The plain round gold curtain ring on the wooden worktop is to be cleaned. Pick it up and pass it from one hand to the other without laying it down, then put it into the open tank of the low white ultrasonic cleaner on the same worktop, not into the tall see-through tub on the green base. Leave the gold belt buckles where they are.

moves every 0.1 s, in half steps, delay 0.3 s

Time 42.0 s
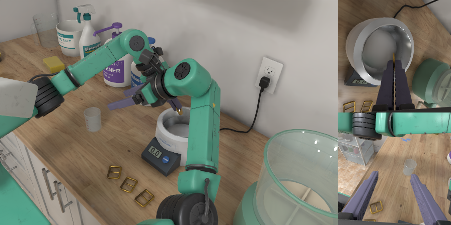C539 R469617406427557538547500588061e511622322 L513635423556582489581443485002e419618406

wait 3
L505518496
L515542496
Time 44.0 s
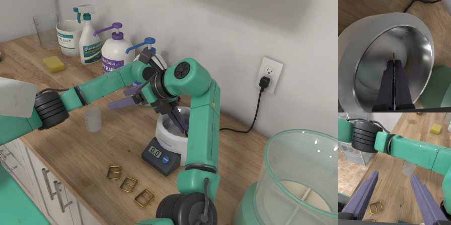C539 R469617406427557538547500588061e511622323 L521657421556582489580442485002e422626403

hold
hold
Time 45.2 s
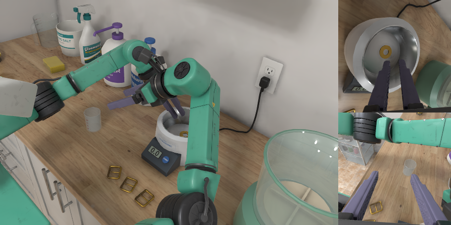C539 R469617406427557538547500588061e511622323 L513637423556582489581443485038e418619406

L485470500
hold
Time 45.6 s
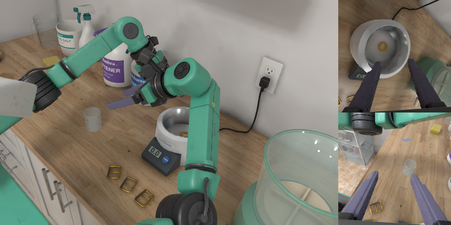C539 R469617406427557538547500588061e511622323 L508625424556582489580443485050e417613406

hold
hold
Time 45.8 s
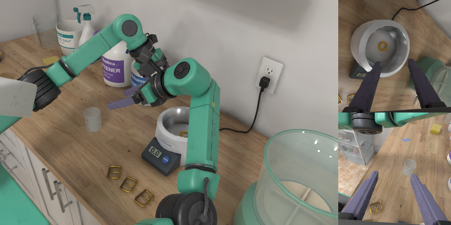C539 R469617406427557538547500588061e511622323 L508625424556582489581443485050e417613406

hold
hold
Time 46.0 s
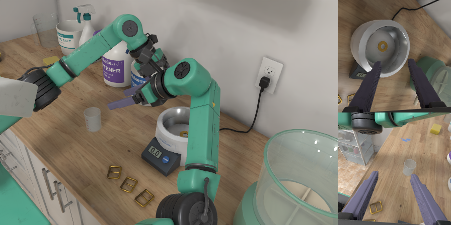C539 R469617406427557538547500588061e511622323 L508626424556582489581443485050e417613406

hold
hold
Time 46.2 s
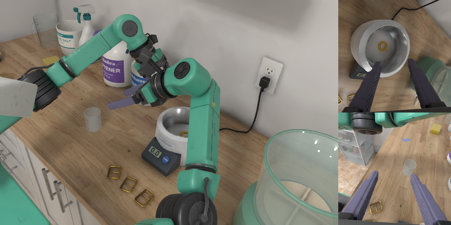C539 R469617406427557538547500588061e511622323 L508626424556582489581443485050e417613406

hold
hold
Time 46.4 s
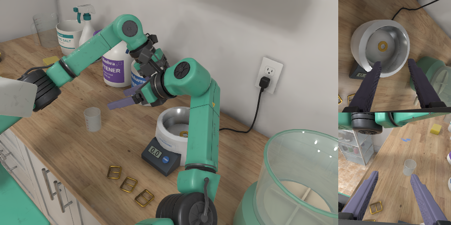C539 R469617406427557538547500588061e511622323 L508626424556582489581443485050e417613406

done
